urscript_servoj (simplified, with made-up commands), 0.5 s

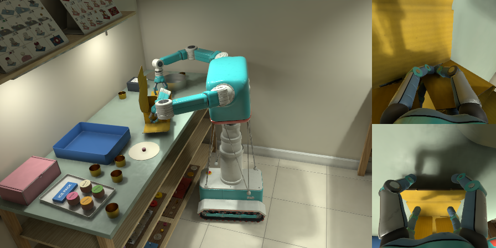R joints 77 61 -69 86 100 -81 -102, 524 -266 38, -4 20 -98, -79 59 15, 90, tips 0 -52 123, 51 0 123, 0 52 123, -51 0 123. L joints 84 45 -81 111 -122 79 135, 504 124 20, 45 0 -89, 61 73 31, 6, tips 0 9 123, 7 0 122, 0 -11 124, -8 0 122. Torso joints 336. Base. Camera -28 1883 1084, 15 -84 -52, -99 -13 -8
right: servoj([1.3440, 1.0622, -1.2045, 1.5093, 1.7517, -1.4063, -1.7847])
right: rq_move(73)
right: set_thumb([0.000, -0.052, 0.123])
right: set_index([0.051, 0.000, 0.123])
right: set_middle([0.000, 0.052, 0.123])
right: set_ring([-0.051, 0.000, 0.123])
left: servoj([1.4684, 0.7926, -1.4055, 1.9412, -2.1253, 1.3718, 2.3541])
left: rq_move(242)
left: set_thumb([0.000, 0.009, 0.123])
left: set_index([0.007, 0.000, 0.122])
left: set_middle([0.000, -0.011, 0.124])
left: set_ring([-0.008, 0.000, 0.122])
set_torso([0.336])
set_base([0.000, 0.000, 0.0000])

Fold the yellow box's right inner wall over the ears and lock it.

right: servoj([1.2610, 1.0088, -1.1185, 1.5086, 1.8916, -1.2850, -1.8025])
right: rq_move(72)
right: set_thumb([0.000, -0.052, 0.124])
right: set_index([0.052, 0.000, 0.123])
right: set_middle([0.000, 0.053, 0.124])
right: set_ring([-0.052, 0.000, 0.123])
left: servoj([1.4551, 0.7819, -1.4322, 1.9436, -2.1881, 1.3697, 2.3771])
left: rq_move(255)
left: set_thumb([0.000, 0.005, 0.120])
left: set_index([0.002, 0.000, 0.119])
left: set_middle([0.000, -0.002, 0.120])
left: set_ring([-0.003, 0.000, 0.120])
set_torso([0.334])
set_base([0.000, 0.000, -0.0003])
